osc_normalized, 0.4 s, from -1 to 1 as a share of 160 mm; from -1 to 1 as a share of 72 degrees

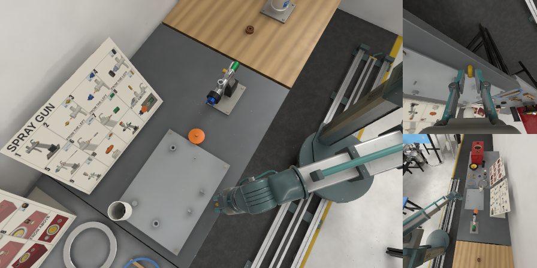R 591 -503 32, 21 -28 -94, 79 61 -1, 22. Base. Camera 653 -533 856, -27 -16 -95, -51 86 0

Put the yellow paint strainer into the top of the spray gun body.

[0.000, 0.000, 0.000, 0.000, 0.000, 0.000, 0.84, 0.000, 0.000, 0.000]
